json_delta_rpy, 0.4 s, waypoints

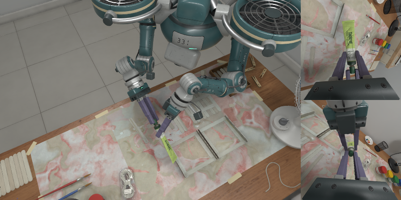R 446 -47 918, 53 63 -57, 85 -34 41, 16. L 474 -9 888, 47 -29 -83, 82 -21 53, 29. Camera 829 73 1670, -52 -18 -84, -30 96 -2

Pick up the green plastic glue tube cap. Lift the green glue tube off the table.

{"right": {"position": {"x": 0.0, "y": 0.2, "z": 0.1}, "rotation": {"roll": 12.8, "pitch": 19.3, "yaw": -14.1}, "grip": 0.17}, "left": {"position": {"x": -0.2, "y": -0.1, "z": 0.5}, "grip": 0.33}}
